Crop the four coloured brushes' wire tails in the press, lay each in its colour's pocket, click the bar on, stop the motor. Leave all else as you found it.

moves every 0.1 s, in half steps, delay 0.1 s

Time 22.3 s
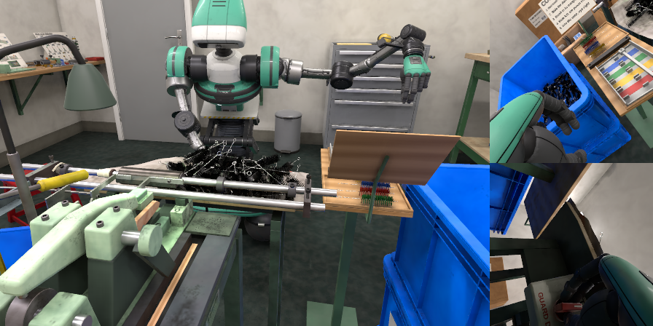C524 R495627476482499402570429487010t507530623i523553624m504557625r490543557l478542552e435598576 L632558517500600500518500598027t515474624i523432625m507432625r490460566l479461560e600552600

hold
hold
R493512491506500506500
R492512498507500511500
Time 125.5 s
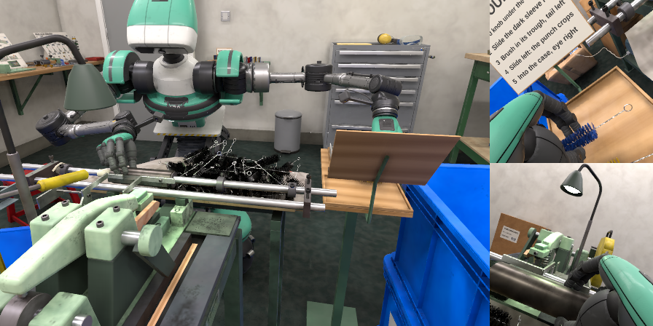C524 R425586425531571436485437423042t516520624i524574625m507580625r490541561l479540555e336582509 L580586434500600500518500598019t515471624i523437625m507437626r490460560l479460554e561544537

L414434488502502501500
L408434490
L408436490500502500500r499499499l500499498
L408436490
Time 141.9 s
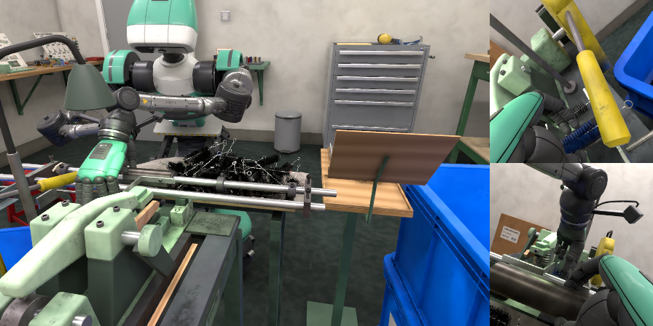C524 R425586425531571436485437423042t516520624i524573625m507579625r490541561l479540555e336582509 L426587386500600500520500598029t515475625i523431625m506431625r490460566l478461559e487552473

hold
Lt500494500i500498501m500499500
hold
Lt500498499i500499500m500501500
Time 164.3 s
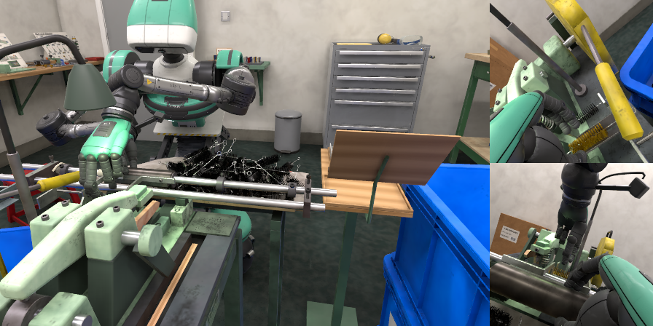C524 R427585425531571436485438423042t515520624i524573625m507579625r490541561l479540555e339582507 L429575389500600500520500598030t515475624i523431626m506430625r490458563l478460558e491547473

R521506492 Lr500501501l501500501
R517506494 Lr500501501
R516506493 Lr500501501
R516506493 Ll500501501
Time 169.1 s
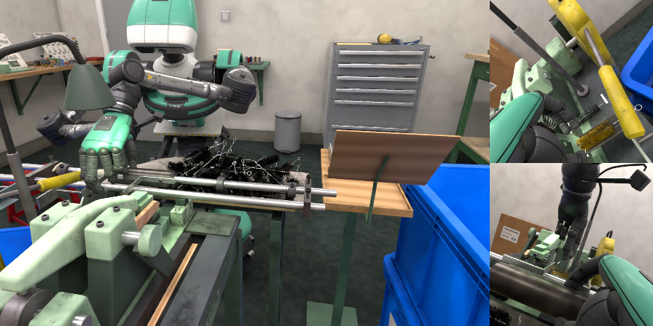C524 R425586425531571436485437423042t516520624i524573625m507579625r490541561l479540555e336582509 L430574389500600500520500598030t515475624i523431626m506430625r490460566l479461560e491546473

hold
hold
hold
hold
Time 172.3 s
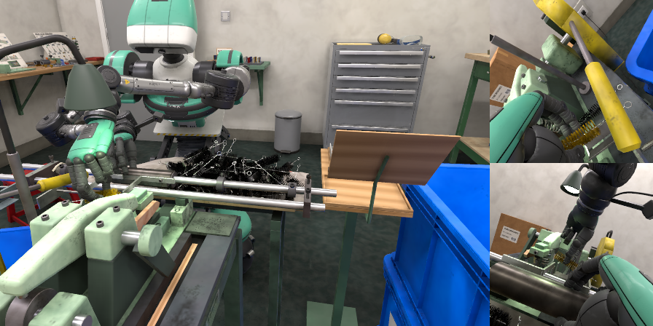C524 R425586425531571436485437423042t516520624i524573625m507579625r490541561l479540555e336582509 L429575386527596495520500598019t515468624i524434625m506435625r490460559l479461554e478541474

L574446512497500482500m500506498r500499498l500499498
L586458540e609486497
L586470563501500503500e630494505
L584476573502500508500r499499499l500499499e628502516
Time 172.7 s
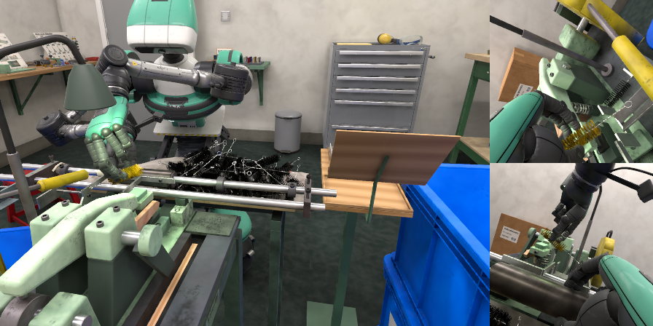C524 R425586425531571436485437423042t516520624i524573625m507579625r490541561l479540555e336582509 L442565390538592492520501598019t515468624i524435625m506435626r491459557l479459552e490538474

L584482573506498510500e617508526
L585484572506498510500
L590486563506500510500i499505498r500498499
L600494550506500510500
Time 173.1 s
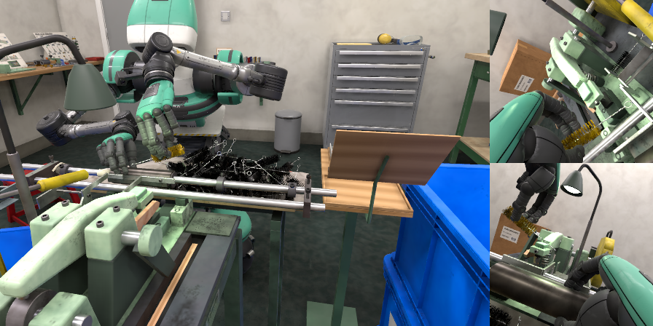C524 R425586425531571436485437423042t516520624i524573625m507579625r490541561l479540555e336582509 L462560407531595492519502598019t515468624i524435625m506435626r490458556l478458551e522540481

L606500540506500510500
L608502534506500510500e586510563
L609502532506500510500e581506571
L609502532504500509500e575506577
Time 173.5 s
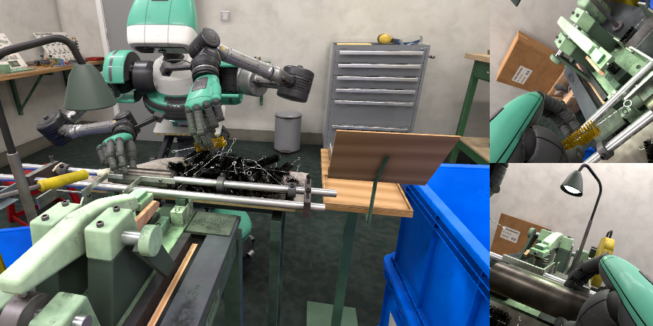C524 R425586425531571436485437423042t516520624i524573625m507579625r490541561l479540555e336582509 L485560416524597494520501598019t515469624i523435625m506435626r490457556l478458551e541543495

L609502532504500509500
L609504532504500509500
L609502532504500509500
L609502532504498509500
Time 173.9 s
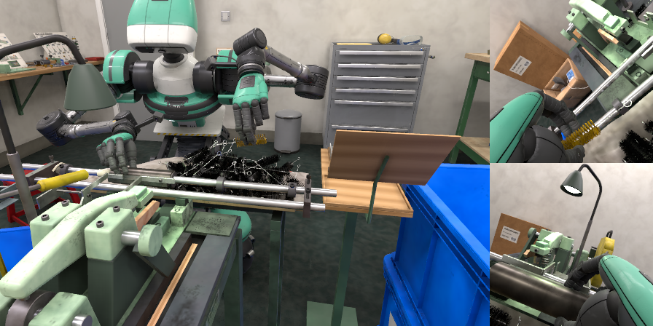C524 R425586425531571436485437423042t516520624i524573625m507579625r490541561l479540555e336582509 L508560423517598496520501598019t515469624i523435625m506435626r490457556l478458551e554544513

L609502532504498509500
L609502532504500509500
L606506537502500508500
L600512548502500508500
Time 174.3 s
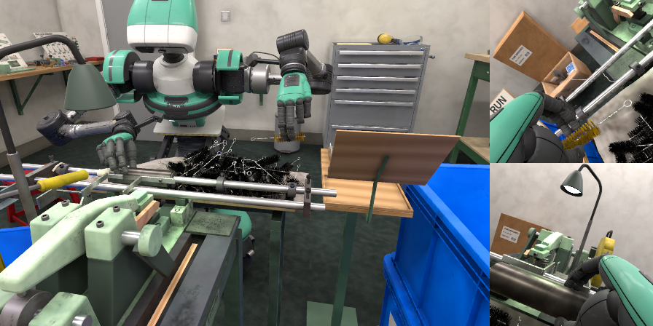C524 R425586425531571436485437423042t516520624i524573625m507579625r490541561l479540555e336582509 L531561431511599498519500598019t515469624i523435625m506435626r490457556l478458551e560543531

L592518560503500507500
L587522566502498504500e508494588
L583524568502498504500
L582524570501500505500
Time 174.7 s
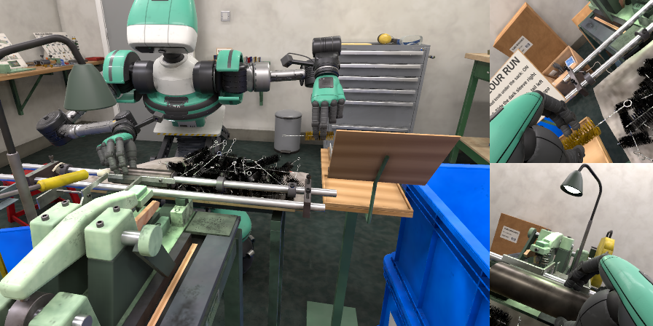C524 R425586425531571436485437423042t516520624i524573625m507579625r490541561l479540555e336582509 L550565444507600499519500598019t515469624i523435625m506435626r490457556l478458551e562542550

L584526571
L584524571502500504500
L584524571502498504500
L584524571502498504500e487510553
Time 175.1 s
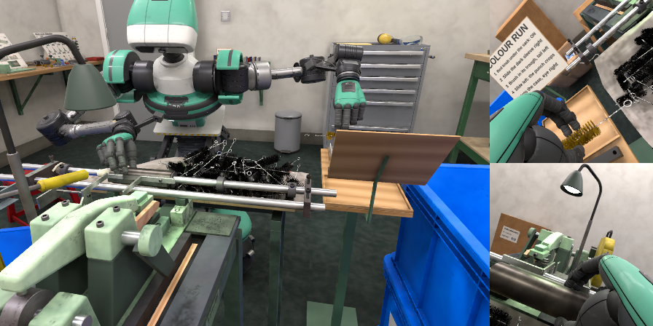C524 R425586425531571436485437423042t516520624i524573625m507579625r490541561l479540555e336582509 L565569458504600499519500598019t515469624i523435625m506435626r490457556l478458551e560541562

L582526570502500504500e488514544
L577528569502500504500e488512535
L568532566501500503500
L551540559
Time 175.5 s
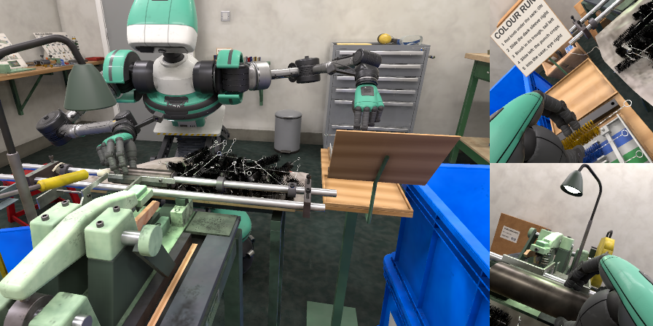C524 R425586425531571436485437423042t516520624i524573625m507579625r490541561l479540555e336582509 L584576476501600500518500598019t515469624i523435625m506435626r490457556l478458551e557544574

L538544550502500501500
L527540541
L518530529
L508514514
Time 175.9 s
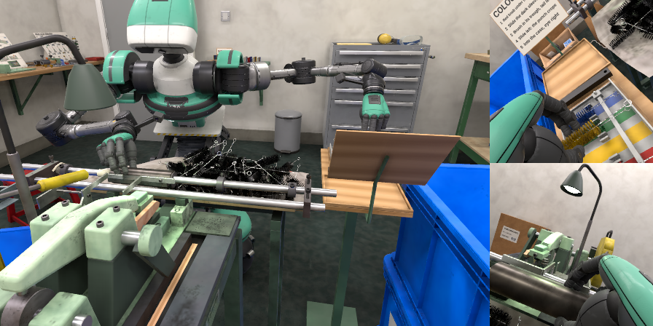C524 R425586425531571436485437423042t516520624i524573625m507579625r490541561l479540555e336582509 L591584485500600500518500598019t515469624i523435625m506435626r490457556l478458551e555545578

hold
L498500499
hold
hold
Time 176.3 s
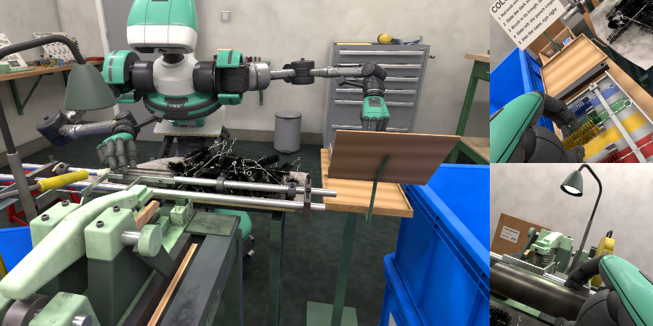C524 R425586425531571436485437423042t516520624i524573625m507579625r490541561l479540555e336582509 L592586487500600500518500598019t515469624i523435625m506435626r490457556l478458551e554545579

hold
hold
hold
hold
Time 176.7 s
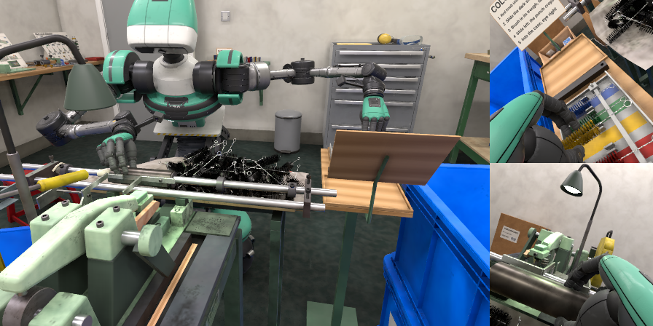C524 R425586425531571436485437423042t516520624i524573625m507579625r490541561l479540555e336582509 L592586487500600500518500598019t515469624i523435625m506435626r490457556l478458551e554545579

hold
hold
hold
hold
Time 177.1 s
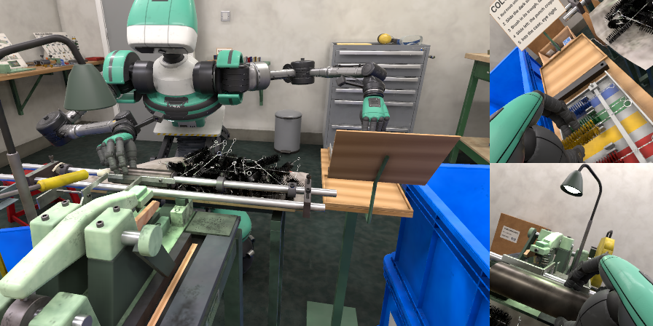C524 R425586425531571436485437423042t516520624i524573625m507579625r490541561l479540555e336582509 L592586487500600500518500598019t515469624i523435625m506435626r490457556l478458551e554545579

L500514500500502500500
L499528502500504500500
L499530502
L499526502
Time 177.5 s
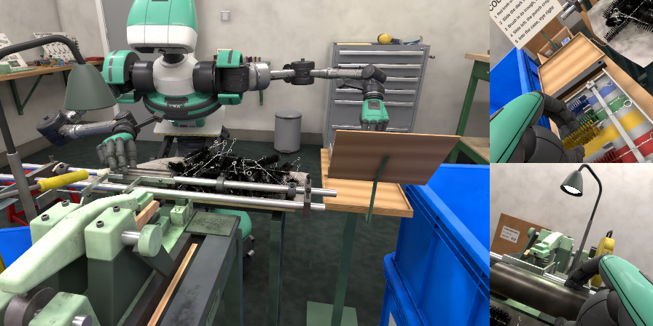C524 R425586425531571436485437423042t516520624i524573625m507579625r490541561l479540555e336582509 L592589487500600500520500598019t515469624i523435625m506435626r490457556l478458551e554546579

L500524500
L500522500
L500514500t500489497m500505499
L500510500500500500500
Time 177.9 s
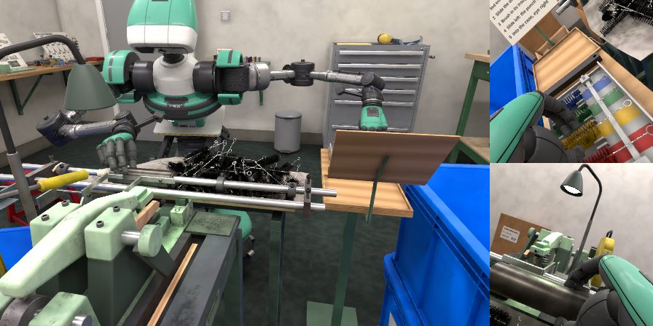C524 R425586425531571436485438423042t516520624i524573625m507579625r490541561l479540555e336582509 L592593488500600500520500598018t515469624i523435625m506436625r490457556l478458551e554547580

hold
hold
hold
hold
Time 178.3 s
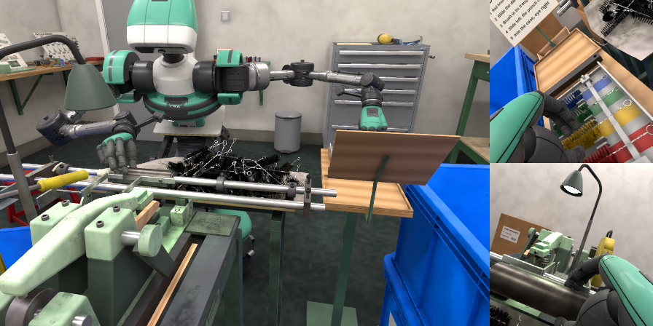C524 R425586425531571436485438423042t516520624i524573625m507579625r490541561l479540555e336582509 L592593488501600499520501598018t515469624i523435625m507436626r490457556l478458551e554547580

hold
hold
L501502498500500500500
hold
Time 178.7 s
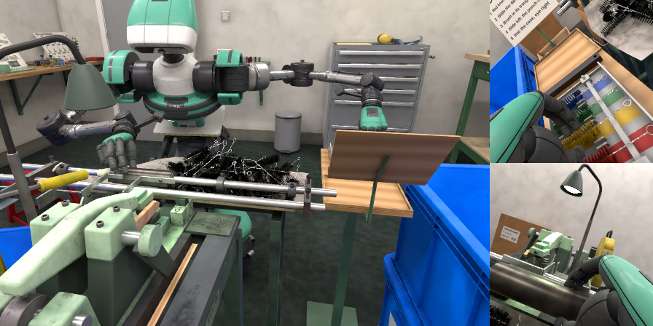C524 R425586425531571436485437423042t516520624i524573625m507579625r490541561l479540555e336582509 L592593488501600498520502598019t515469624i523435625m507436626r490457556l478458551e554547580

hold
hold
L501500498500500500500
hold
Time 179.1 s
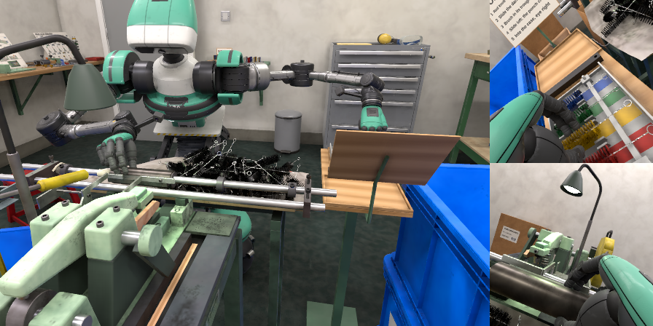C524 R425586425531571436485437423042t516520624i524573625m507579625r490541561l479540555e336582509 L592593488501600498520502598019t515469624i523435625m507436626r490457556l478458551e554548580

hold
L498500499
hold
R502506497 Lt500494498i500502499m500502499
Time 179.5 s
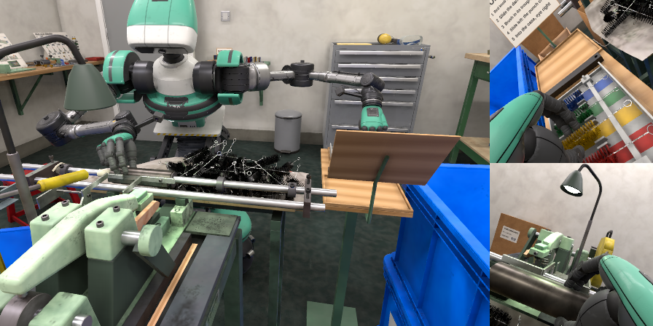C524 R425586425531571436485437423042t516520624i524573625m507579625r490541561l479540555e336582509 L592593488501600497520502598019t515469624i523435625m507435626r490457556l478458551e553547580

R513506494 Lt501500500i500501500m500501500
R523506493 L500492500504500500500t500501500i500499500m500499500
R526506492 L498476499t500502500i500498500m500498500
R520506493 L495458492t500502500i500497500m500497500
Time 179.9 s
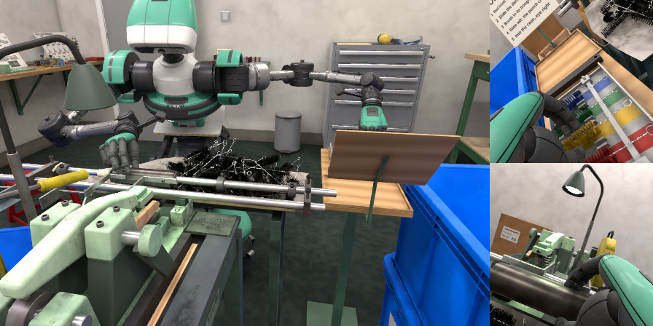C524 R428585424531571436485438423042t515520624i524573625m507579625r490541561l479540555e340583507 L592592488500600499520501598021t515470624i524434625m507434626r490457556l478458551e554546580

L491446483502502501500
R502506497 L481456458t500502500i500499500m500497499r500501502l500501501
L469482428502502501500t500502500m500499499r500504503l501503503
L460504406i500501500r500501505l501502505
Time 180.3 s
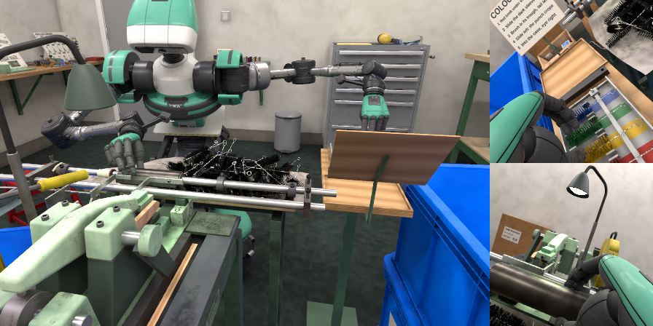C524 R430586424531571436485438423042t515520624i524573625m507579625r490541561l479540555e341584506 L590583484500600500521500598026t515472624i524432625m507432626r490457556l478459551e555544577

L457510400503502499500i500501501m500501500r500501504
L460508411t500501500r500499505l500500502
L470506433500502500500r500501505l500500502
L482504459
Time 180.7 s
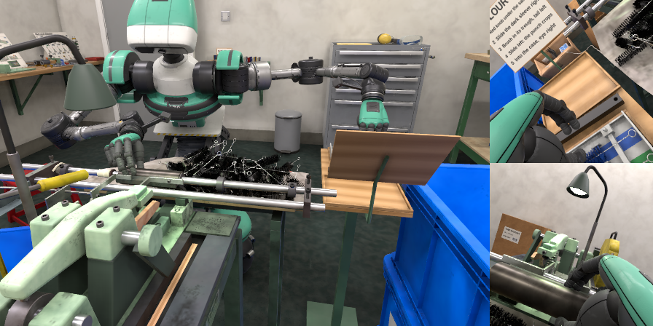C524 R430586424531571436485438423042t515520624i524573625m507579625r490541561l479540555e341584506 L581584462500600502522498598027t515474624i524433626m507432625r490459562l479461556e560543561

L492502482r500500502
Lr500500501l500500502
hold
hold
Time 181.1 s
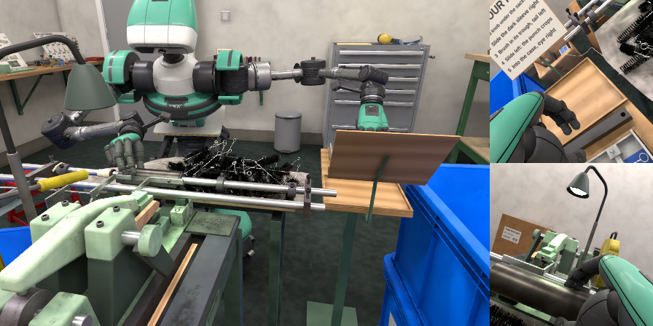C524 R430586424531571436485438423042t515520624i524573625m507579625r490541561l479540555e341584506 L579585459499600501522499597027t515474624i524433626m507432625r490460565l478461558e561543559

Li500499500l501500501
hold
hold
hold
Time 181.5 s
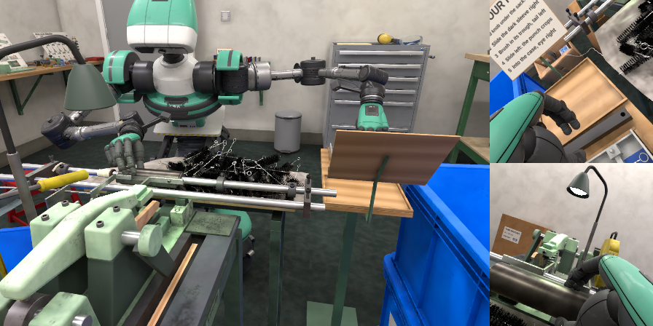C524 R430586424531571436485438423042t515520624i524573625m507579625r490541561l479540555e341584506 L580585459500600501522499597027t515474624i524432626m507432625r490460566l479461559e561543559

hold
hold
hold
hold
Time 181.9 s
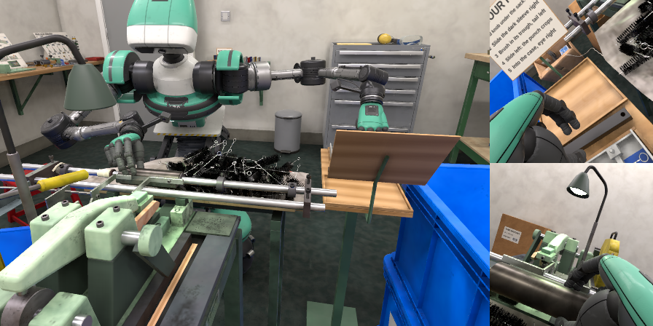C524 R430586424531571436485438423042t515520624i524573625m507579625r490541561l479540555e341584506 L580585459500600501522499597027t515474624i524432626m507432625r490460566l479461559e561543559

hold
hold
hold
hold
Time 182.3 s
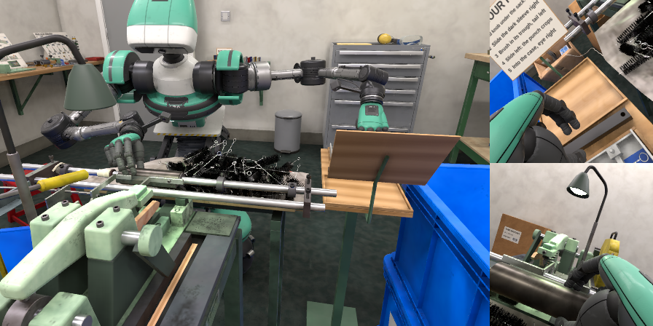C524 R430586424531571436485438423042t515520624i524573625m507579625r490541561l479540555e341584506 L580585459500600501522499597027t515474624i524432626m507432625r490460566l479461559e561543559

hold
hold
hold
hold
